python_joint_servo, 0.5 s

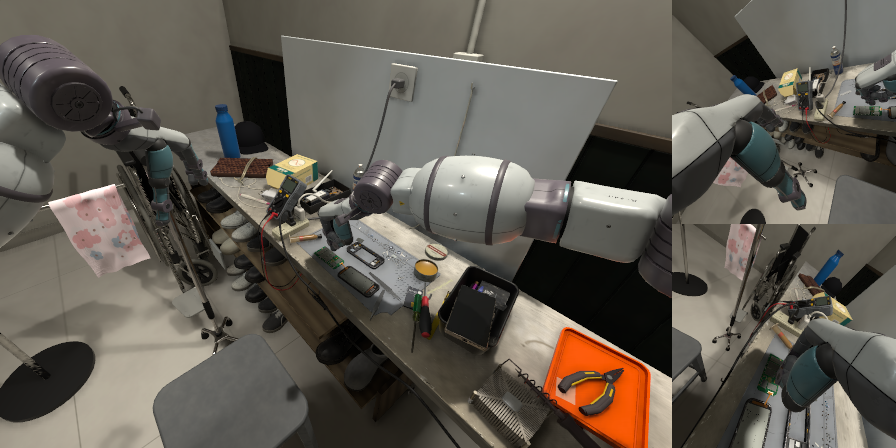R joints 119 27 -97 86 -110 45 -157, 850 57 57, 0 -1 -100, 72 69 -1, 0, tips 34 57 103, 25 62 154, 8 55 97. L joints 83 57 -25 117 56 -95 36, 726 346 275, 0 0 -100, -100 0 0, 119, tips 22 14 152, 30 -130 154, 6 -130 154. Torso joints 292. Camera 261 7 576, 79 7 -60, 8 -100 0
right.servo_j([2.071, 0.469, -1.689, 1.508, -1.917, 0.791, -2.733])
right.gripper.move(0.000)
right.move_thumb(0.034, 0.057, 0.103)
right.move_index(0.025, 0.062, 0.154)
right.move_middle(0.008, 0.055, 0.097)
left.servo_j([1.457, 0.997, -0.445, 2.043, 0.976, -1.650, 0.634])
left.gripper.move(0.119)
left.move_thumb(0.022, 0.014, 0.152)
left.move_index(0.030, -0.130, 0.154)
left.move_middle(0.006, -0.130, 0.154)
torso.move(0.292)

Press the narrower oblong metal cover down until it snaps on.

right.servo_j([2.067, 0.398, -1.700, 1.403, -1.883, 0.769, -2.773])
right.move_thumb(0.030, 0.054, 0.100)
right.move_index(0.026, 0.060, 0.154)
right.move_middle(0.008, 0.054, 0.093)
left.servo_j([1.458, 0.997, -0.445, 2.044, 0.976, -1.651, 0.635])
